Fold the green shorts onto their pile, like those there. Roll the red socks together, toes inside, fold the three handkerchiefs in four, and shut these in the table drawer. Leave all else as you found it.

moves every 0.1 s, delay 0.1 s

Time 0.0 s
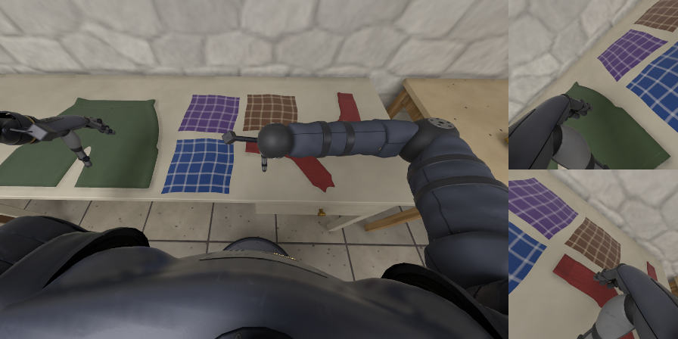C560 R508616335500600500513500599096t515488623i521606624m504606625r487607622l472604602e586569308 L383601331500600500487500401097t515512623i521394624m504394625r487393622l472396602e371589237 E507561

hold
E510496
E535487
E568475
E600464
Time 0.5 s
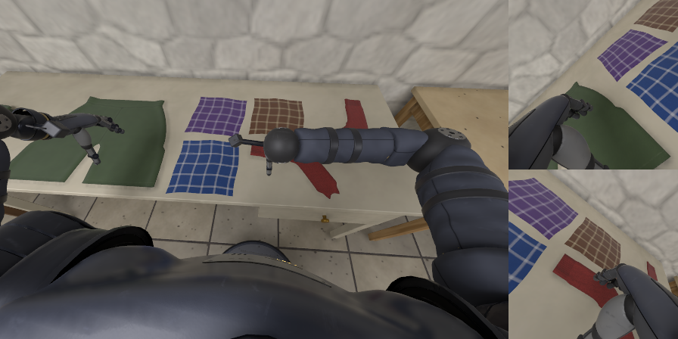C557 R519617332500600500525500597096t515488623i521606624m504606625r487607622l472604602e594570296 L395601343500600500475500403097t515512623i521394624m504394625r487393622l472396602e372590252 E514558

E619457
E620456
E604462
E572473
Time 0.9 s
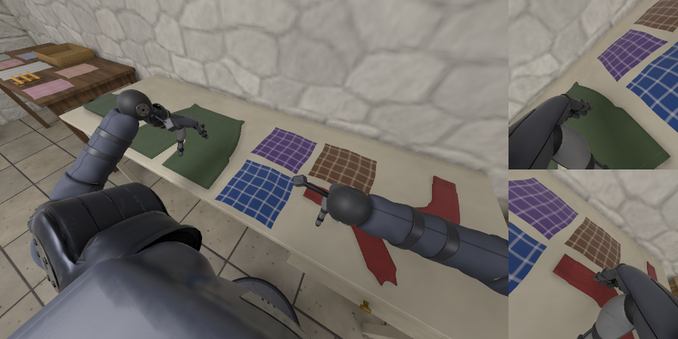C547 R562620307500600500568500573096t515488623i521606624m504606625r487607622l472604602e610573240 L459604376500600500432500427097t515512623i521394624m504394625r487393622l472396602e395593307 E542548

hold
hold
hold
hold
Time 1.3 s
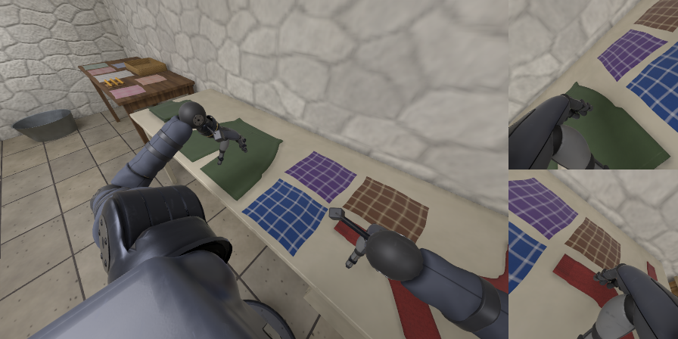C544 R571620296500600500577500563096t515488623i521606624m504606625r487607622l472604602e610573224 L478605379500600500423500436097t515512623i521394624m504394625r487393622l472396602e405593319 E550545

hold
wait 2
B505500500
B517500500
B527500500
